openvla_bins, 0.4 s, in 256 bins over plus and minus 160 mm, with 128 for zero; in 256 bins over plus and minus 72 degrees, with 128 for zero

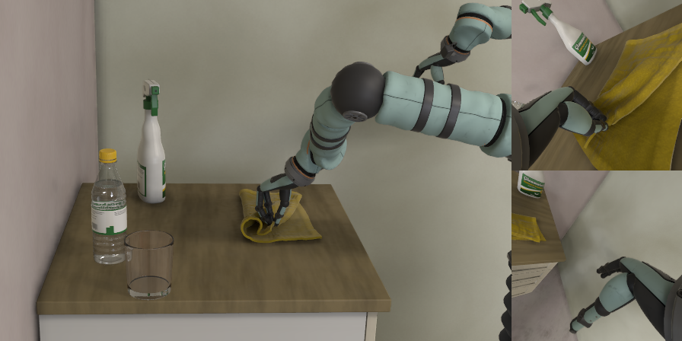R 382 -161 1800, -3 95 30, -59 -26 76, 81, tips 13 -10 103, 18 89 104, 3 90 105. L 33 100 1666, -7 94 32, 94 17 -30, 0, tips 12 -31 105, 17 -41 105, 4 -41 105. Camera 627, 3 -95 -30

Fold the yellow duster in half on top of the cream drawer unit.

128 128 128 128 128 128 255 128 128 128 128 128 128 128 128 128 154 108 121 128 109 121 0 128 126 126 128 129 127 128 129 128
